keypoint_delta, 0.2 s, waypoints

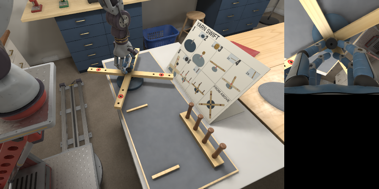R -106 512 640, 0 100 0, -60 0 -80, 27, tips 18 -21 147, 18 21 147, -18 10 144, -18 -10 144. Base. Camera 608, -3 75 66, 100 4 0

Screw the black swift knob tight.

R500500500490500487510500512t500504499i499495499m500500500r500500500 B500500500
